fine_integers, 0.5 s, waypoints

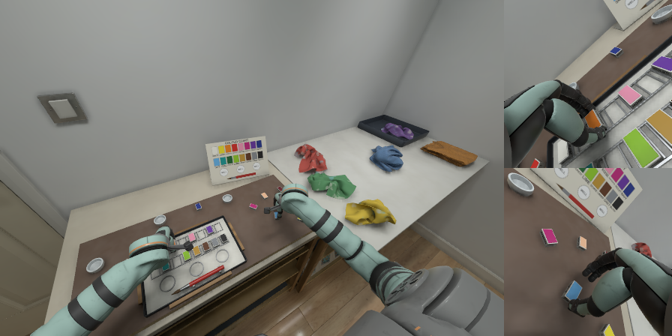R 448 -378 55, 0 0 -100, 89 -46 -1, 41, tips 13 13 104, 18 66 105, 4 66 105. L 510 6 41, 9 -13 -99, -100 1 -9, 26, tips 13 -19 104, 18 -58 106, 4 -58 105. Base. Camera 113 -45 626, 67 -41 -62, -49 -87 4
44833,-37803,5500,-26800,-16283,27,4070,1258,1291,10447,1818,6602,10549,369,6640,10513,51039,561,4145,21797,-22100,2482,2649,1285,-1889,10419,1781,-5781,10565,354,-5814,10514,0,0,0

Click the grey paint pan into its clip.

44924,-37770,3433,-26890,-16334,87,4108,1265,1264,10449,1815,6627,10550,371,6652,10510,50955,507,3664,22013,-22390,127,1230,1268,-2247,10341,1796,-5497,10479,354,-5729,10413,1,2,-3
